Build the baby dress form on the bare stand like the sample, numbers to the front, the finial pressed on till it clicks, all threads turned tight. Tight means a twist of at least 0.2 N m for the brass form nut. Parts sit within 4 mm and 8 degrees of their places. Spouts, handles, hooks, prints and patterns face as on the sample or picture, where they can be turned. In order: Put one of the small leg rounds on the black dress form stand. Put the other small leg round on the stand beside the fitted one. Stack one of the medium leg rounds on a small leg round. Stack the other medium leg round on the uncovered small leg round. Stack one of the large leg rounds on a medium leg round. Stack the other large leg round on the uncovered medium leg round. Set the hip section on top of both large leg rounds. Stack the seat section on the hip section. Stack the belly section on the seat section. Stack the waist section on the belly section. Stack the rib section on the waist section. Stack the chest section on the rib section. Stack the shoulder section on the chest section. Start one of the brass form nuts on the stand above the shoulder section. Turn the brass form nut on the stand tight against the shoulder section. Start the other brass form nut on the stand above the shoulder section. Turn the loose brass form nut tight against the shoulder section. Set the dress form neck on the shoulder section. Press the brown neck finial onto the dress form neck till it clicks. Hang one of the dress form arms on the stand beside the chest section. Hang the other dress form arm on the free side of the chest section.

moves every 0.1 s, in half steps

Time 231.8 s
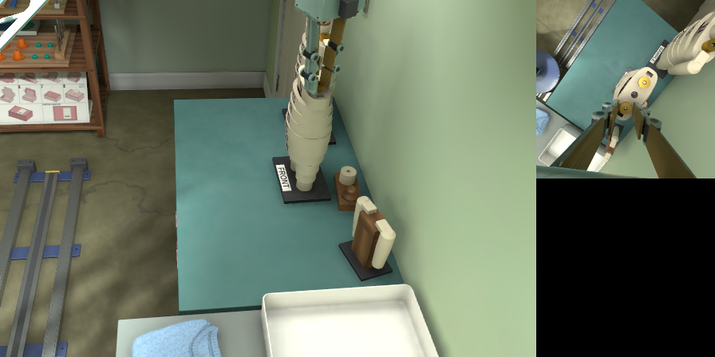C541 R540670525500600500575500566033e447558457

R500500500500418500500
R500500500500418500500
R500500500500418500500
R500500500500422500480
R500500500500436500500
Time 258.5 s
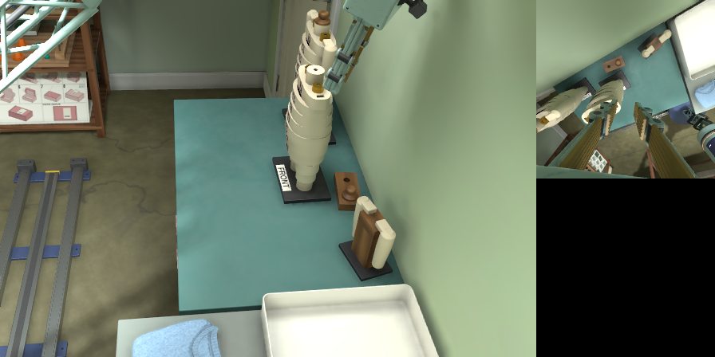C541 R548657506479597512456501410041e462564442

R536562457492464486500
R533576471491464484500
R530586491493464483500
R527588500494464482500
R523586508496464481500
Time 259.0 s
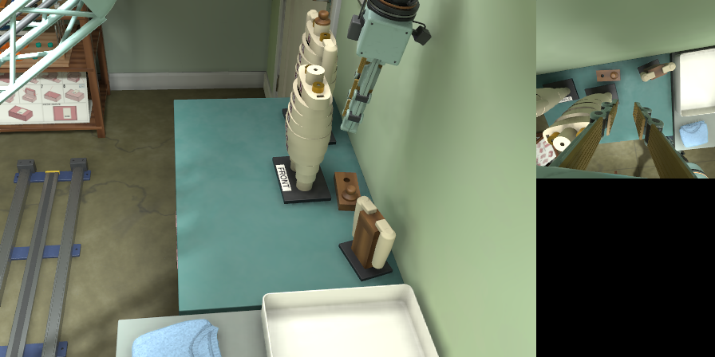C541 R556676499488599502486501401038e464568444

R523588515498464480497
R522594524499466481497
R522598526501470484497
R522606531502482489500
R523608535
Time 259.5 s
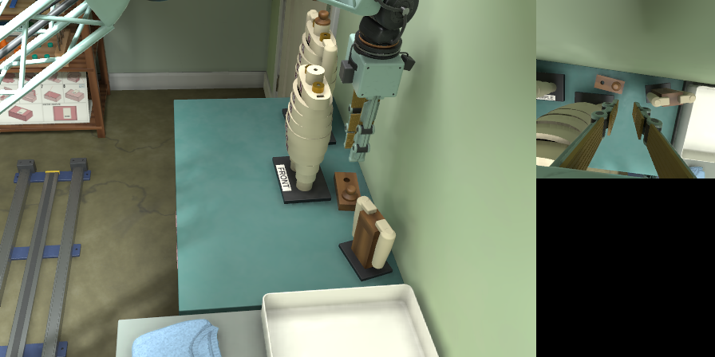C541 R562700504500600500513500401035e466575450

R520602538
R517594537
R512578533
R510568527
R508550521
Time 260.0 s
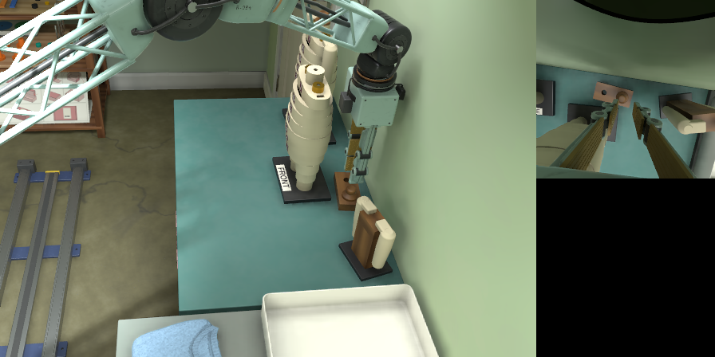C541 R567722513500600500513500401035e472593457

R506536515
R503524510
R502514506
R502506503
hold
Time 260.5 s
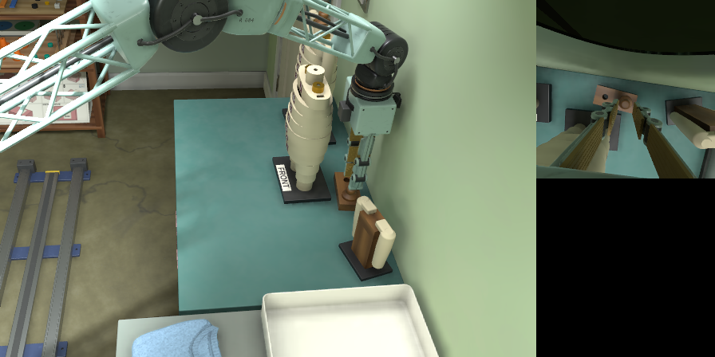C541 R568728515501600500513500401035e473598459

hold
hold
R500516500
R500534500
R500544500
